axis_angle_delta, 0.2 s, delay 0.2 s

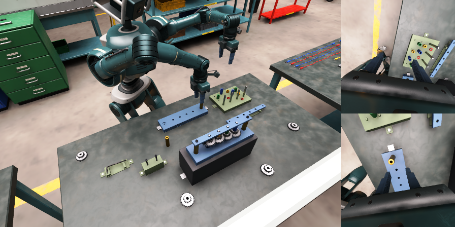R 423 18 120, 2 1 -100, 86 -52 1, 41. L 440 315 207, -1 2 -100, 86 -51 -2, 78. Base. Camera 722 -667 779, -41 56 -72, 84 54 -6

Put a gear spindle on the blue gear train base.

right position: -0.9 -9.9 2.2; rotation: 0.64 -0.48 -0.60 6.2; gripper: 4.6
left position: 4.1 -8.8 -2.9; rotation: -0.61 -0.79 0.09 0.3; gripper: 2.2
base: 0.0 0.0 0.0
